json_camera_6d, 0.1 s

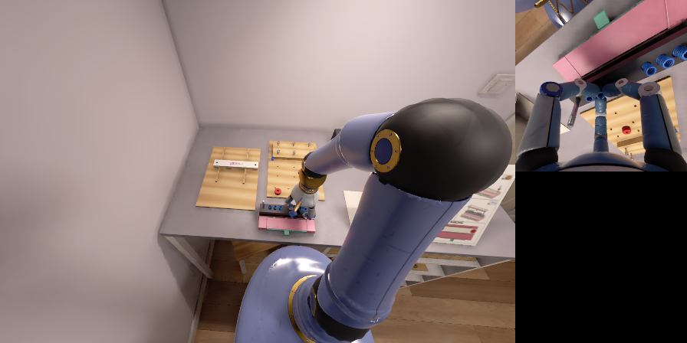R 154 138 708, 0 62 79, -43 -71 56, 7, tips 0 -12 132, 10 6 132, -10 5 132. Base. Head 5 52. Camera 704, 0 -62 -78
{"arm": {"position": [0.154, 0.138, 0.708], "rotation": [-0.903, 0.336, -0.268, -0.430, -0.710, 0.558], "gripper": 0.007, "thumb": [0.000, -0.012, 0.132], "index": [0.010, 0.006, 0.132], "middle": [-0.010, 0.005, 0.132]}, "base": [0.000, 0.000, 0.000], "head": [0.079, 0.902]}

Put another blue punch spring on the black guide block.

{"arm": {"position": [0.154, 0.139, 0.712], "rotation": [-0.903, 0.336, -0.268, -0.430, -0.711, 0.557], "gripper": 0.000, "thumb": [0.000, -0.009, 0.131], "index": [0.006, 0.003, 0.129], "middle": [-0.006, 0.004, 0.130]}, "base": [0.000, 0.000, 0.000], "head": [0.079, 0.900]}
